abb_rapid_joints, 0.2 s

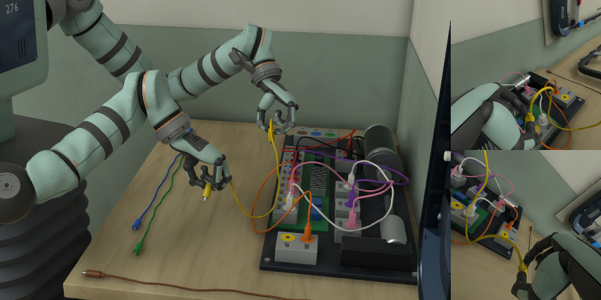R joints 48 8 -49 97 45 -119 106, 470 47 970, 6 4 -100, 100 -4 6, 3, tips 14 27 90, 17 47 92, 5 38 53. L joints 25 28 7 101 84 -102 53, 510 251 1009, -7 -52 -85, -100 5 5, 3, tips 15 -27 91, 15 -47 92, 5 -38 53. Torso joints 330. Base. Camera 896 -853 1484, -37 84 -40, 91 41 1
T_ROB_R: MoveAbsJ [48.0,7.7,-49.4,96.9,44.9,-118.8,106.2], vmax, fine, tool0;
T_ROB_R: g_MoveTo 2.7;
T_ROB_R: Set_thumb [14.5,27.1,90.2];
T_ROB_R: Set_index [16.5,47.1,92.2];
T_ROB_R: Set_middle [5.4,37.7,52.8];
T_ROB_L: MoveAbsJ [25.1,28.1,7.0,101.2,83.5,-102.1,53.4], vmax, fine, tool0;
T_ROB_L: g_MoveTo 2.8;
T_ROB_L: Set_thumb [14.9,-26.9,90.9];
T_ROB_L: Set_index [15.5,-46.9,92.4];
T_ROB_L: Set_middle [5.5,-37.7,53.2];
Set_torso [330.0];
Set_base [0.0,0.0,0.0];

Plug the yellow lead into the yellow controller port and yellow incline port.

T_ROB_R: MoveAbsJ [49.3,4.5,-51.3,91.4,42.0,-112.3,107.6], vmax, fine, tool0;
T_ROB_R: g_MoveTo 0.0;
T_ROB_R: Set_thumb [17.6,45.1,80.2];
T_ROB_R: Set_index [19.6,30.1,80.2];
T_ROB_R: Set_middle [5.4,37.7,52.9];
T_ROB_L: MoveAbsJ [27.7,24.7,9.4,89.8,87.6,-96.9,42.2], vmax, fine, tool0;
T_ROB_L: g_MoveTo 0.5;
T_ROB_L: Set_thumb [17.5,-45.9,78.9];
T_ROB_L: Set_index [19.7,-29.2,79.7];
T_ROB_L: Set_middle [5.5,-37.3,53.4];
Set_base [0.0,-0.1,0.0];
